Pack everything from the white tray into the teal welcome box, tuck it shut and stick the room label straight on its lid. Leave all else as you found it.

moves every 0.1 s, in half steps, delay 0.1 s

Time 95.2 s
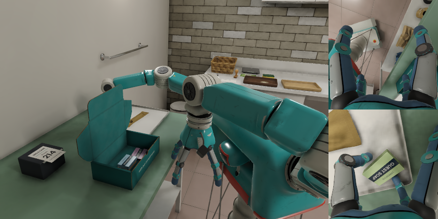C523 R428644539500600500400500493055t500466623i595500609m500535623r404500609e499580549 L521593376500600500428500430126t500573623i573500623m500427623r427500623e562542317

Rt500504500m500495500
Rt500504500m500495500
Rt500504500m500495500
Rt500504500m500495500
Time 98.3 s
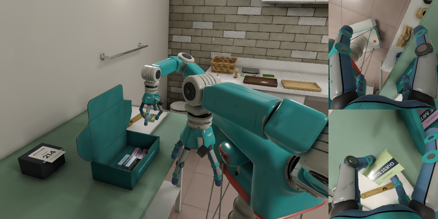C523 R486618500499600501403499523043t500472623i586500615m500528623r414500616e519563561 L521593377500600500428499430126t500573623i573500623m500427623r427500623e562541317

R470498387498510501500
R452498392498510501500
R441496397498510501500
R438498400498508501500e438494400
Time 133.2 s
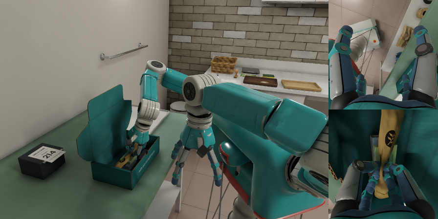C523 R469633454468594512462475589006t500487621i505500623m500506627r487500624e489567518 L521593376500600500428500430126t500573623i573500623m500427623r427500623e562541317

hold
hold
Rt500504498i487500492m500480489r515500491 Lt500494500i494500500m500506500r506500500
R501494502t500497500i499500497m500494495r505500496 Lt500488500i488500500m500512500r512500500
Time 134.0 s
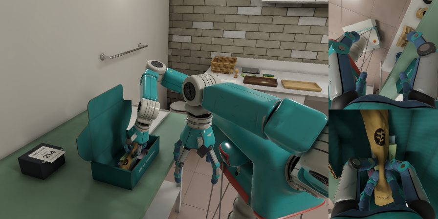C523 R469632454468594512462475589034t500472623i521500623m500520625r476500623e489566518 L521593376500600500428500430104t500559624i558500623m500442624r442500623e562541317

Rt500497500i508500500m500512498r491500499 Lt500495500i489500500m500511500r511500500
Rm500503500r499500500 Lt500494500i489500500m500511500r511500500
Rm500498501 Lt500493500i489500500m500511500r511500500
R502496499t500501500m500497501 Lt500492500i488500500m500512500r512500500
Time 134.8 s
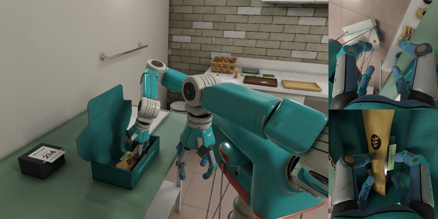C523 R470631454468594512462476589053t500467623i533500623m500533623r467500623e489565518 L521593376500600500428500430063t500543624i534500624m500466624r466500624e562541317

R506484500 Lt500487499i494500499m500506499r506500499
Lt500487499i493500499m500507499r507500499
Lt500490499i498500499m500502499r502500499
Lt500494498i487500496m500513496r513500496
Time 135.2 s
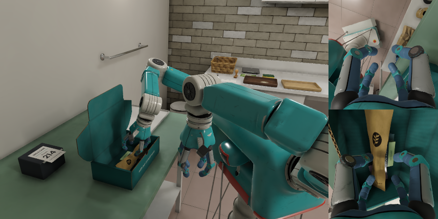C523 R471628453468594512462475589053t500467623i533500623m500533623r467500623e490564518 L521593376500600500428500430038t500528623i523500623m500477623r477500623e562541317

Lt500498500i498500500m500502500r502500500
Lt500495498i492500497m500508497r508500497
Lt500485494i482500490m500518490r518500490
R502496499 Lt500500501i500500501m500500501r500500501
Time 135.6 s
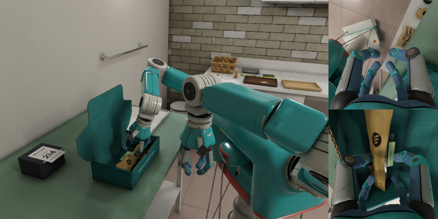C523 R471628453468594512462475589053t500467623i533500623m500533623r467500623e490564518 L521593376500600500428500430025t500522622i516500622m500484622r484500622e562541317

R502490499 L503490501t500495498i492500496m500508496r508500496
R502480499e498500505 L503480501t500506504i512500505m500488505r488500505e494498496
R503468501e498496505 L503468501i510500504r490500504e491490493
R501460502e500486504 L503460501e491480495
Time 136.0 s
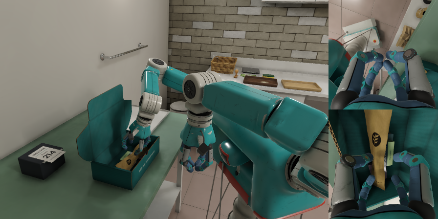C523 R471625453468594512462476589053t500467623i533500623m500533623r467500623e489563519 L521590377500600500428500430016t500517621i512500620m500488620r488500620e561540316

R503452501e501480504 L503454501m500495502e495474498
R503450501e501478504 L502452499e497472499
R500456500e501476504 L502456499e497470499
R500456500e503472501 L503456501e498468501
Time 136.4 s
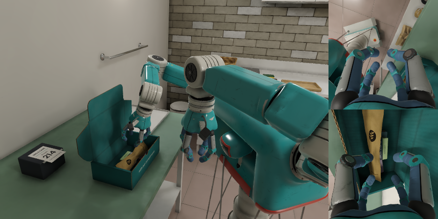C523 R471614453468594512462476589053t500467623i533500623m500533623r467500623e490558519 L521580376500600500428500430026t500519623i519500623m500480623r481500623e560534316

R503458501e503472501 L503458501e498468501
R503460501e503474501 L503460501e498468501
R502462499e501474502 L500460500e500468500
R502462499e503474501 L500462500e497470499
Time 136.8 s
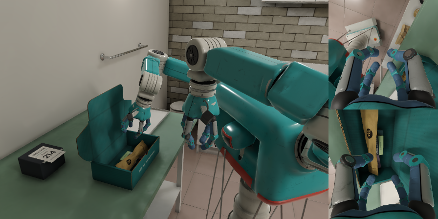C523 R471607453468594512462476589053t500467623i533500623m500533623r467500623e490553520 L521572377500600500428500430026t500519623i519500623m500480623r481500623e560528316

R500458500e503472501 L502460499e497468499
R501456502e503470501 L503458501e498466501
R503460501e501472502 L503460501e498466501
R503458501e501472502 L503456501e498466501
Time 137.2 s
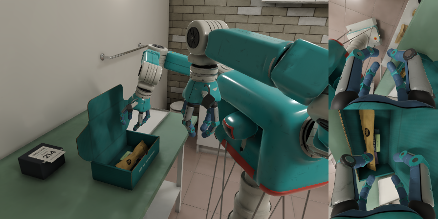C523 R471598453468594512462476589053t500467623i533500623m500533623r467500623e491547520 L521564376500600500428500430026t500519623i519500623m500480623r481500623e560521316

R502460499e500472500 L500458500e498468501
R502462499e500474500 L500462500e497470499
R502460499e500474500 L502462499e497468499
R501458502e500474500 L503456501e497466499
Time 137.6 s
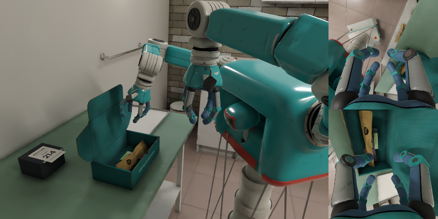C523 R471590453468594512462476589053t500467623i533500623m500533623r467500623e491541520 L521555376500600500428500430026t500519623i519500623m500480623r481500623e559514316

R501456502e500476500 L503456501e496468500
R502458499e500478500 L502460499e496470500
R502466499e499482498 L500466500e495474498
R503476501e498492501 L501476502e492480497
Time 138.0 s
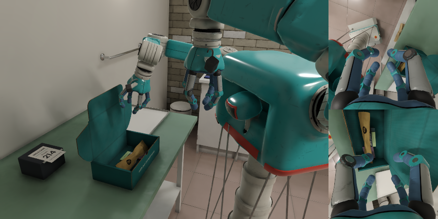C523 R471580453468594512462476589053t500467623i533500623m500533623r467500623e491534519 L521545376500600500428500430026t500519623i519500623m500480623r481500623e558505316

Re497504499 L503486501e493492499
Le496502500
hold
hold
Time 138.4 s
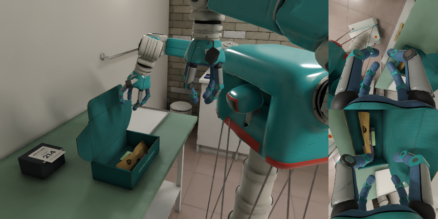C523 R471578453468594512462476589053t500467623i533500623m500533623r467500623e490535519 L521543376500600500428500430026t500519623i519500623m500480623r481500623e557505316

hold
R500500500
R494528502
R489564504
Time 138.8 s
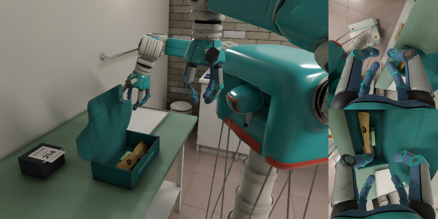C523 R471578453468594512462476589053t500467623i533500623m500533623r467500623e490535519 L521543376500600500428500430026t500519623i519500623m500480623r481500623e557505316

R485592506
R481608507
R481612507
R481612507
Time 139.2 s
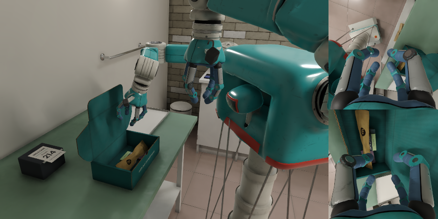C523 R467598454468594512462476589053t500467623i533500623m500533623r467500623e490546520 L521543376500600500428500430026t500519623i519500623m500480623r481500623e557505316

R487602505e506552498
R495588504e506546493
R501572502e507538495
R501556502
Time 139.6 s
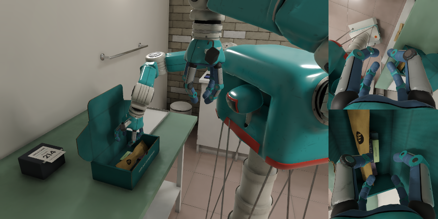C523 R464623455468594512462476589053t500467623i533500623m500533623r467500623e492560520 L521543376500600500428500430026t500519623i519500623m500480623r481500623e557504316

R500530500
hold
hold
hold
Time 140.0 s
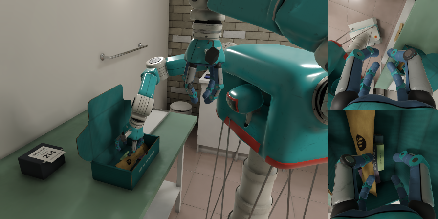C523 R464629455468594512462476589053t500467623i533500623m500533623r467500623e492562519 L521543376500600500428500430026t500519623i519500623m500480623r481500623e557504316

hold
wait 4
R502502499
R502508499
R501510502
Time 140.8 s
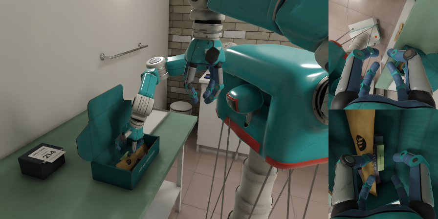C523 R464630455468594512462476589053t500467623i533500623m500533623r467500623e492563519 L521543376500600500428500430026t500519623i519500623m500480623r481500623e557504316

R501508502
R502508499
R502508499
R503510501
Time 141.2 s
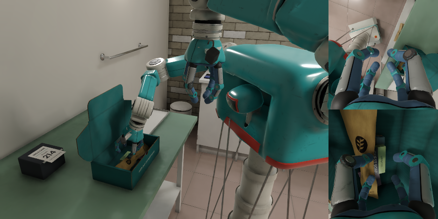C523 R464632455468594512462476589053t500467623i533500623m500533623r467500623e493564519 L521543376500600500428500430026t500519623i519500623m500480623r481500623e557504316

R502496499
R502490499
Rt500499501r499500501
hold
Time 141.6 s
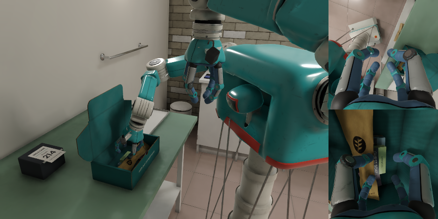C523 R464632455468594512462476589053t500467623i533500623m500533623r467500623e493564519 L521543376500600500428500430026t500519623i519500623m500480623r481500623e557504316

hold
hold
hold
Rt500500499
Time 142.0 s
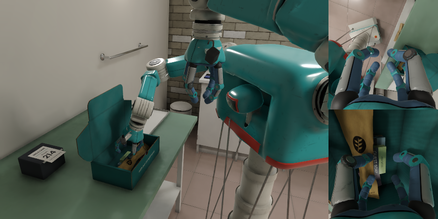C523 R464632455468594512462476589053t500467624i533500623m500533623r467500623e493564519 L521543376500600500428500430026t500519623i519500623m500480623r481500623e557504316

hold
hold
hold
hold
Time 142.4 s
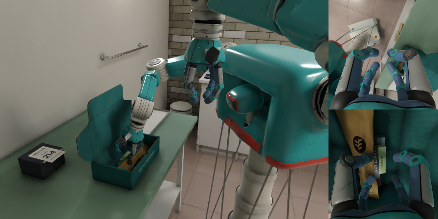C523 R464632455468594512462476589053t500467623i533500623m500533623r467500623e493564519 L521543376500600500428500430026t500519623i519500623m500480623r481500623e557504316

R500498496
R499498492
R498496490
R496496491
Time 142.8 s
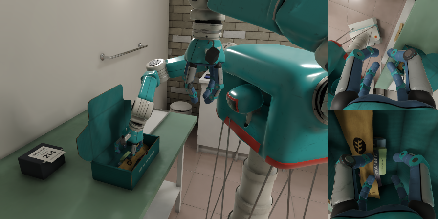C523 R463632454468594512462476589053t500467622i533500623m500533623r467500624e493564518 L521543376500600500428500430026t500519623i519500623m500480623r481500623e557504316

R496498491
R498498490
R500496494
R501492497t500500501
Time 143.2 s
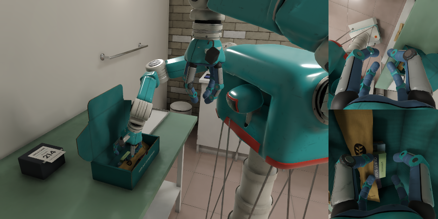C523 R463632452468594512462476589053t500467622i533500623m500533623r467500624e492565515 L521543376500600500428500430026t500519623i519500623m500480623r481500623e557504316

R502476499
R504454499
R511426496
R519406494e491452504
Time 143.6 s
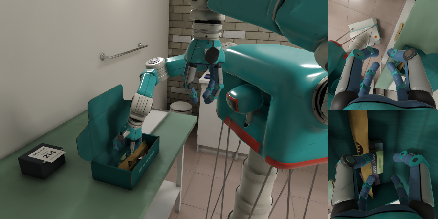C523 R464623451468594512462476589053t500467623i533500623m500533623r467500624e491561516 L521543376500600500428500430026t500519623i519500623m500480623r481500623e557504316

R524396495e491444504
R525398492e493446503
R521416494
R516438496
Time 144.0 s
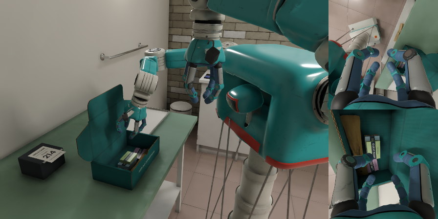C523 R468604450467594511462476589053t500467623i533500623m500533623r467500624e490551516 L521543376500600500428500430026t500519623i519500623m500480623r481500623e557504316

R508468499
R502490499
R500496500
hold
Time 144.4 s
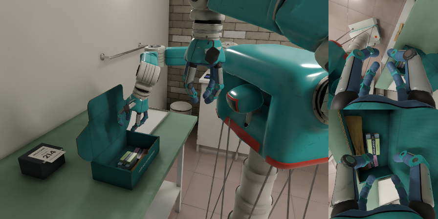C523 R469598450468594512462476589053t500467623i533500623m500533623r467500624e490547516 L521543376500600500428500430026t500519623i519500623m500480623r481500623e557504316

Rt500496499i504500500m500504500r496500499
Rt500487499i513500500m500512500r488500499
Rt500480500i521500500m500520500r480500500
Rt500475500i526500500m500526500r474500500
Rt500473500i528500500m500528500r472500500
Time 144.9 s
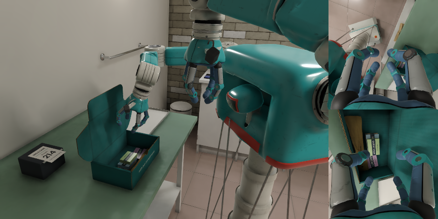C523 R469598450468594512462476589074t500456623i543500623m500543623r457500623e490547516 L521543376500600500428500430026t500519623i519500623m500480623r481500623e557504316

Rt500480500i521500500m500522500r478500500
Rt500488499r487500499
Rt500495499
Rt500498500i501500500
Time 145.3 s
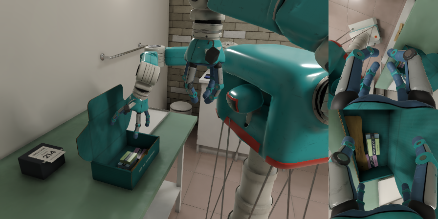C523 R469598450468594512462476589126t500428623i572500623m500572623r428500623e490547516 L521543376500600500428500430026t500519623i519500623m500480623r481500623e557504316

Rt500499500
R503502501499500498500
R499526509496500489500t500501500
R496556517491500478500
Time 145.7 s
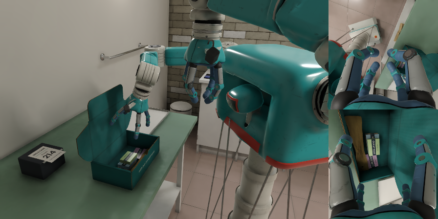C523 R469599450469595511461477589126t500427623i573500623m500573623r427500623e490549517 L521543376500600500428500430026t500519623i519500623m500480623r481500623e557504316

R494580522488498470500
R492590523488498470500
R496588517491500478500
R501578508496500489500e509540501
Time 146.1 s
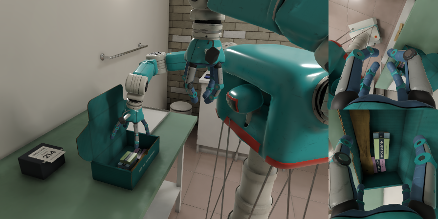C523 R468615454488599504458491590126t500427623i573500623m500573623r427500623e492558522 L521543376500600500428500430026t500519623i519500623m500480623r481500623e557504316

R501572504e506532493
R501566502500500500500
R503560501
R502550499
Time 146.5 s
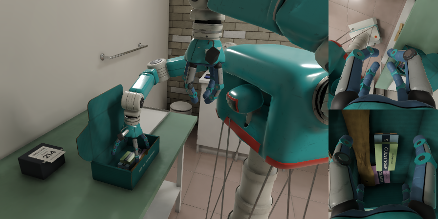C523 R468634455494600503457495590126t500427623i573500623m500573623r427500623e494568521 L521543376500600500428500430026t500519623i519500623m500480623r481500623e557504316

R500528500
hold
hold
R503496501
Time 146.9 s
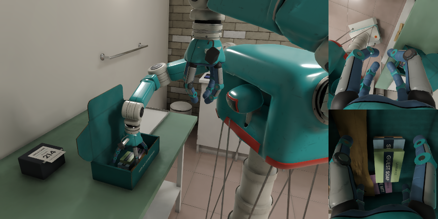C523 R468640454493600502457495590126t500427623i573500623m500573623r427500623e495570520 L521543376500600500428500430026t500519623i519500623m500480623r481500623e557504316

hold
R502502499
R502506499
R503508501
R501508502
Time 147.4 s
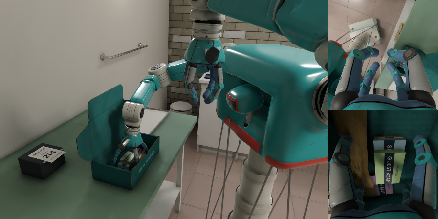C523 R468641454493600502457495590126t500427623i573500623m500573623r427500623e495570520 L521543376500600500428500430026t500519623i519500623m500480623r481500623e557504316

R500510500
R502510499
R502498499
hold
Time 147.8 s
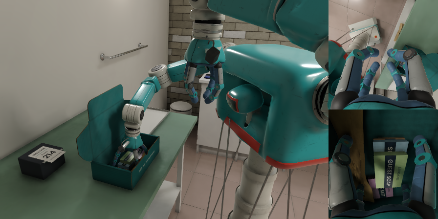C523 R468643454494600502457495590126t500427623i573500623m500573623r427500623e495572520 L521543376500600500428500430026t500519623i519500623m500480623r481500623e557504316

hold
hold
R501496502
hold
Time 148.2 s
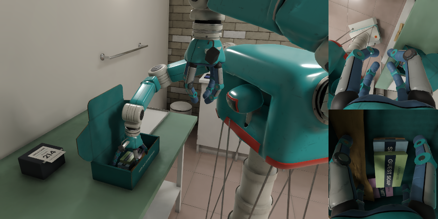C523 R468642454493600502457495590126t500427623i573500623m500573623r427500623e495571520 L521543376500600500428500430026t500519623i519500623m500480623r481500623e557504316

hold
hold
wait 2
R499500498
R496500495
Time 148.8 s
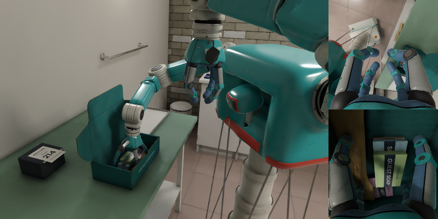C523 R468642454493600502457495590126t500427623i573500623m500573623r427500623e495571520 L521543376500600500428500430026t500519623i519500623m500480623r481500623e557504316

R493500494
R493500494
R493498494
R493498492
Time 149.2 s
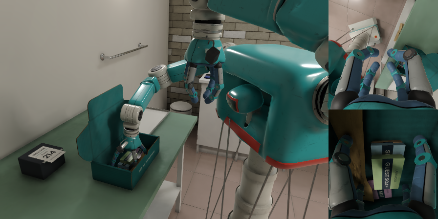C523 R466643453494600502457495590126t500427623i573500623m500573623r426500623e495572518 L521543376500600500428500430026t500519623i519500623m500480623r481500623e557504316

R493498492r501500501
R493498494r502500501
R496498495
Rt500500501
